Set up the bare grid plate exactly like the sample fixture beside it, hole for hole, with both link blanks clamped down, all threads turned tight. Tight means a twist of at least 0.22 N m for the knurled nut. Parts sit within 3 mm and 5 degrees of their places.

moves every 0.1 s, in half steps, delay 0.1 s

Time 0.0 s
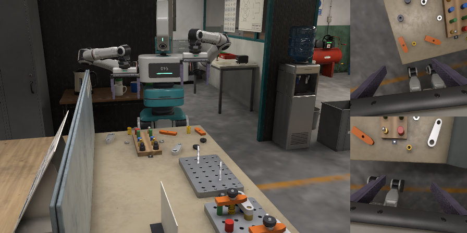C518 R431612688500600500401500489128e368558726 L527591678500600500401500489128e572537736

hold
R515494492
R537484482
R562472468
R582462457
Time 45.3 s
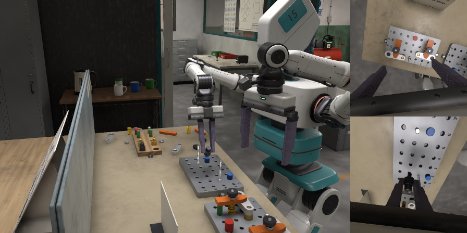C518 R534624525506592462598502518027e522559626 L560591447500600500441500581128e631546458

R577482450448524494500
R563510462458518495500
R549540472468512497500
R531576483482506497500
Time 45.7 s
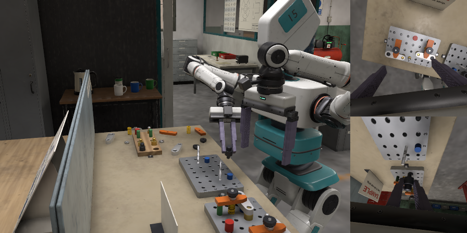C518 R551621514498571429600501499027e522558629 L560591447500600500441500581128e631546458

R515594492492502499500e482586477
R507580497e488568488
R502552500e495546493
R500524502e498522500
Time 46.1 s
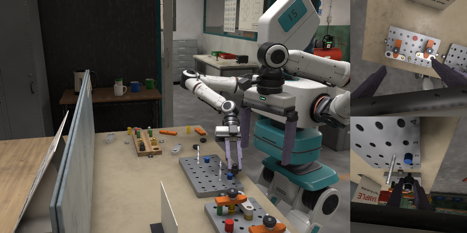C518 R555638512497564424600500496027e518575625 L560591447500600500441500581128e631545458

Re500504500
hold
hold
R500508500
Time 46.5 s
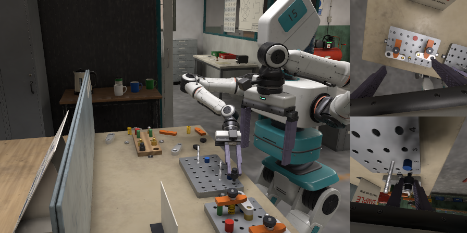C518 R555641512497565424600500496027e518578625 L560591447500600500441500581128e631545458

R500516500
R500522500
R500524500
R500522500e501518496
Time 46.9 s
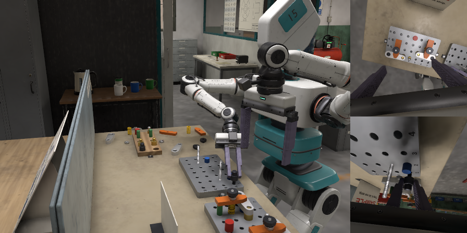C518 R555645512497564424600500496027e518582624 L560591447500600500441500581128e631545458

R500528500e501516494
R500514500
hold
hold
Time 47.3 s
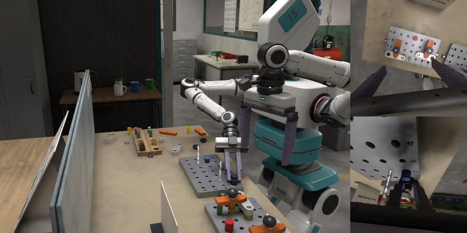C518 R555648512497564423600500496027e518584624 L560591447500600500441500581128e631546458

hold
R500504500500500500510
R500504500500500500509
hold
hold
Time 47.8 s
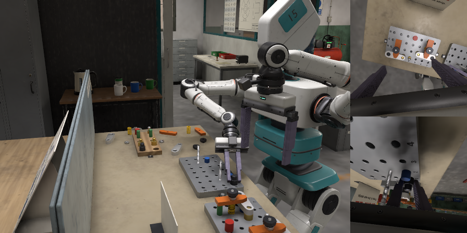C518 R555648512497564423600500496027e518584625 L560591447500600500441500581128e631546458

hold
hold
R500482498
R500454500
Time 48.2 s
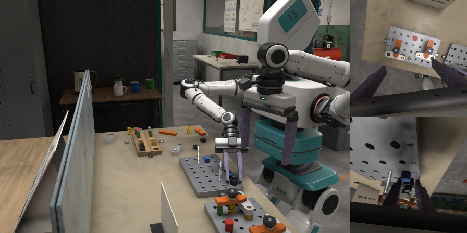C518 R555648512497564423600500496036e518584624 L560591447500600500441500581128e631546458

R495424503e504428511
R489398508502500500500e513396518
R474406524508500499510e518398539
R450438544516500499500e523414557
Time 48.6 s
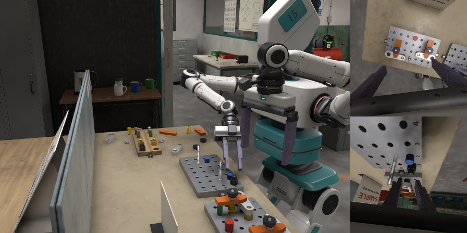C518 R554633513497565424600500496036e519570627 L560591447500600500441500581128e631545458

R427472563520500499500
R410500580525500498500
R400516589527500498500
R400520591529500499500
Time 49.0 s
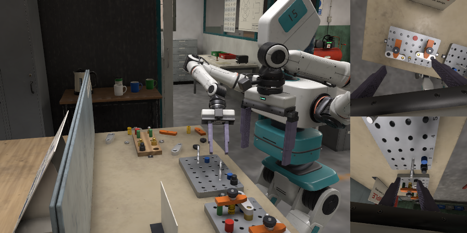C518 R538625526497575434600500495046e523557642 L560591447500600500441500581128e631546458

R400520593531500499500
R398520593529500499500e506512535
R398520593529500499500e504508523
R398520593531500499500e501506508
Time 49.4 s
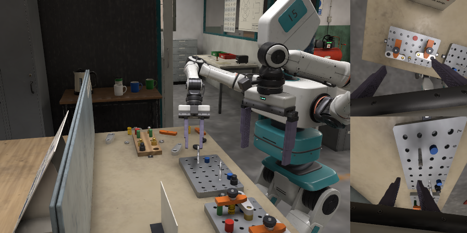C518 R516628546498587450600500496046e525561654 L560591447500600500441500581128e631545458

R400520593531500499500e498506500
R397520595531500499500e495504491
R397518595531502499500
R398518593530502501500
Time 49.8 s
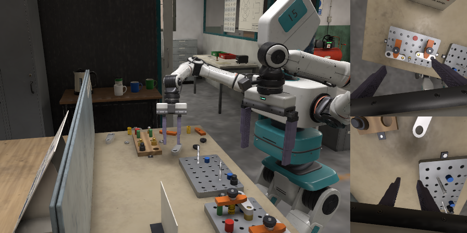C518 R493632566499595470600499496046e525562655 L560591447500600500441500581128e631545458

R398518593530500501500
R400518593530500501500
R412516579526500500500
R436518558520500501500
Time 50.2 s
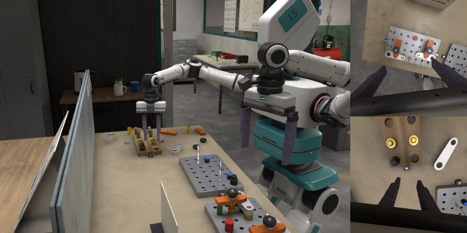C518 R471635587500600490600499496046e522564648 L560591447500600500441500581128e631545458

R462516534514500502500
R484508514
hold
hold
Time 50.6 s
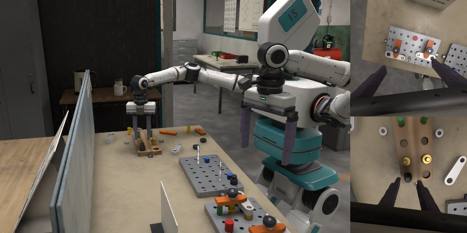C518 R462638595500600500600500496046e520567642 L560591447500600500441500581128e631545458

hold
R498520502
R496540501
R498546500
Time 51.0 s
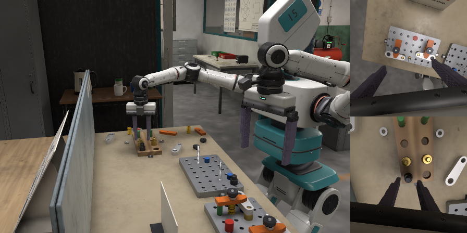C518 R462639595500600500600500496046e520567642 L560591447500600500441500581128e631545458

R500540500e498510498
R500532500
R500524498500500500460
R500514500500500500460
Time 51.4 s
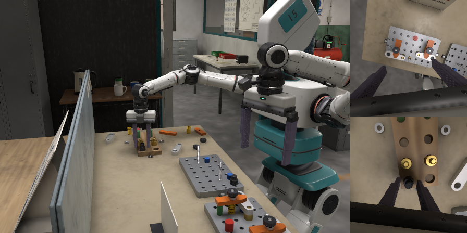C518 R461649595500600500600500496046e519571641 L560591447500600500441500581128e631546458

R500506500500500500460
R500500500
R500498500500500500468
hold
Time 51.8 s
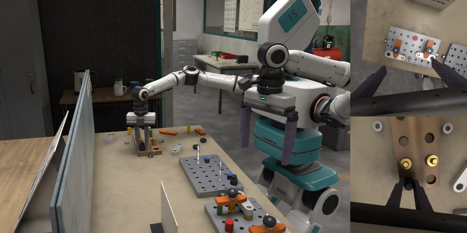C518 R461650595500600500600500496027e519571641 L560591447500600500441500581128e631546458

R500494500
R500474500
R507452497
R535450487
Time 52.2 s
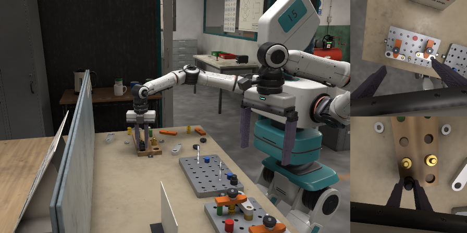C518 R461647595500600500600500496027e519570641 L560591447500600500441500581128e631546458

R567464475
R599480466
R621490457
R629496454e514474525
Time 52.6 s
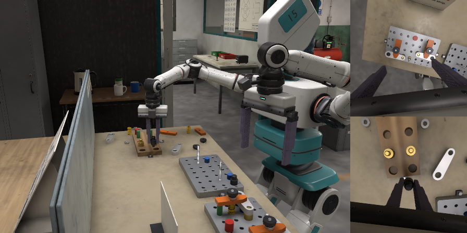C518 R478640589499600500600501496027e522564648 L560591447500600500441500581128e631546458

R629498452e511474510
R629498452e507476495
R631498453e505478485
R629498452e502478474
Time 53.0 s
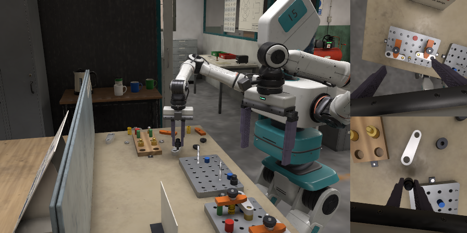C518 R507640579499600501600501496027e525558651 L560591447500600500441500581128e631545458

R621500455e500478464
R593512465e498484465
R563518476
R530514489
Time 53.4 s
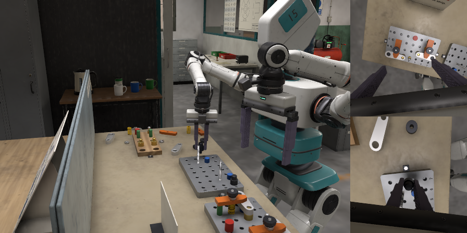C518 R530641571499600501600501496027e525553643 L560591447500600500441500581128e631545458

R509504495
hold
hold
R500508500
R500518500
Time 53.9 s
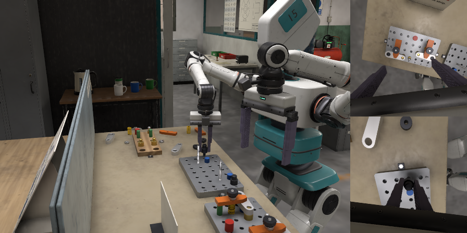C518 R532642570500600500600500496027e524554641 L560591447500600500441500581128e631545458

R500522500
R500524500
R500524500
R500520500
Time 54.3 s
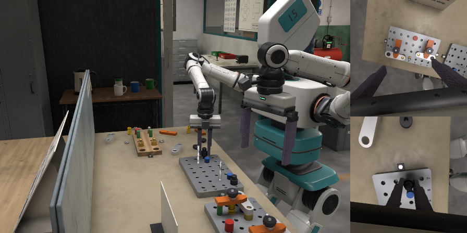C518 R532647570500600501600500496027e523556640 L560591447500600500441500581128e631545458

R500512500
hold
hold
R500500500500500500510
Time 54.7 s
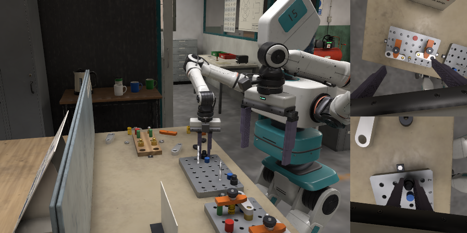C518 R532650570500600500600500496027e523557640 L560591447500600500441500581128e631545458

R500500500500500500509
hold
hold
R500486500
R500458500
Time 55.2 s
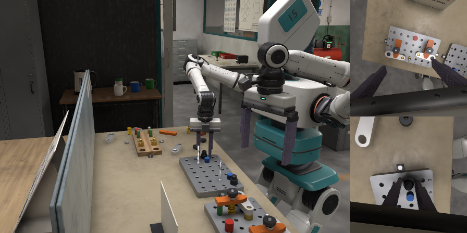C518 R532650570500600500600500496036e523557640 L560591447500600500441500581128e631545458

R498438500
R498436502
R481448515500500500510
R452468535e511496544
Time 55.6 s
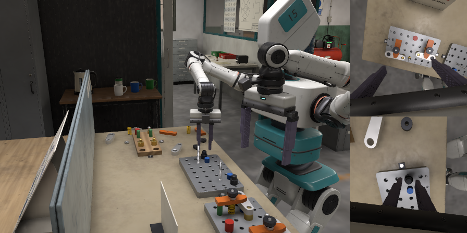C518 R532638570500600500600500496036e525553642 L560591447500600500441500581128e631545458

R426488555e511508559
R410498568
R400502575
R396504576
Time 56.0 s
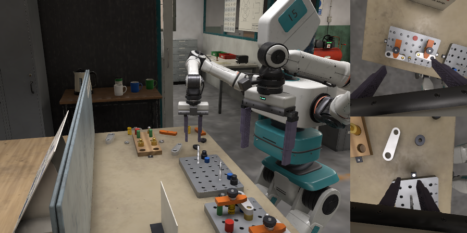C518 R517634581500600500600500496046e527555655 L560591447500600500441500581128e631545458

R396504576
R398504576e507518530
R398504576e505512519
R399504573e501512508
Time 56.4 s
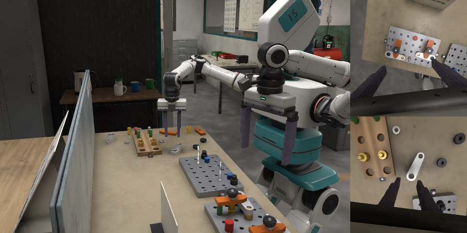C518 R494635598501600500600499496046e529561664 L560591447500600500441500581128e631545458

R417510561
R442518543
R466518523
R485508508
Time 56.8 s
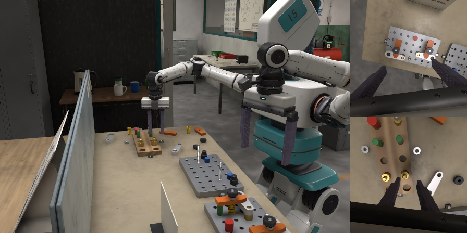C518 R476637611501600500600499496046e528564665 L560591447500600500441500581128e631546458

hold
hold
hold
hold
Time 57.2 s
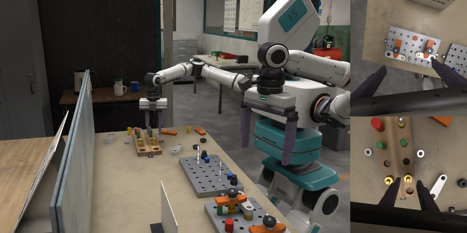C518 R475638612500600500600500496046e528565665 L560591447500600500441500581128e631545458

R498520500
R498540500
R498546500
R500540500
